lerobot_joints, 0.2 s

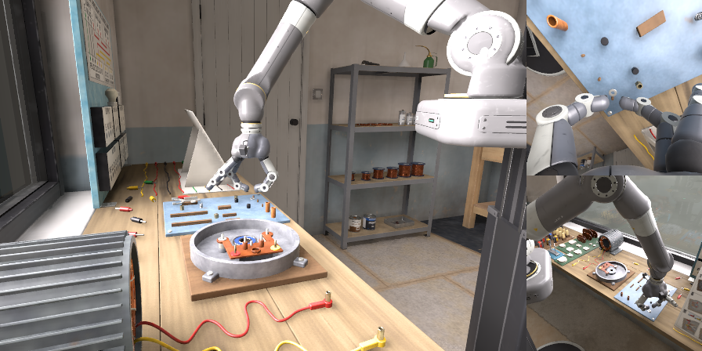R joints 28 50 19 102 -38 37 1, 591 -118 25, 0 0 -100, 100 -3 0, 15, tips 0 -20 158, 30 125 157, 0 18 160, -30 124 157. Torso joints 901. Base. Camera 339 792 286, 23 -95 -22, -97 -23 0
{"j1.pos": 27.7, "j2.pos": 50.3, "j3.pos": 19.2, "j4.pos": 102.1, "j5.pos": -37.8, "j6.pos": 37.4, "j7.pos": 1.3, "grip.pos": 10, "thumb_x.pos": 0.0, "thumb_y.pos": -20.1, "thumb_z.pos": 157.8, "index_x.pos": 30.3, "index_y.pos": 124.8, "index_z.pos": 156.8, "middle_x.pos": 0.0, "middle_y.pos": 18.0, "middle_z.pos": 160.2, "ring_x.pos": -30.3, "ring_y.pos": 124.2, "ring_z.pos": 157.3, "t1.pos": 900.8, "forward.pos": 0.0, "left.pos": 0.0, "turn_left.pos": 0.0}

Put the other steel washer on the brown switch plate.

{"j1.pos": 27.2, "j2.pos": 51.3, "j3.pos": 18.6, "j4.pos": 101.9, "j5.pos": -37.9, "j6.pos": 36.5, "j7.pos": 2.0, "grip.pos": 10, "thumb_x.pos": 0.0, "thumb_y.pos": -20.3, "thumb_z.pos": 157.8, "index_x.pos": 30.3, "index_y.pos": 124.1, "index_z.pos": 157.2, "middle_x.pos": 0.0, "middle_y.pos": 17.6, "middle_z.pos": 160.1, "ring_x.pos": -30.3, "ring_y.pos": 124.1, "ring_z.pos": 157.3, "t1.pos": 900.7, "forward.pos": 0.1, "left.pos": 0.0, "turn_left.pos": 0.0}
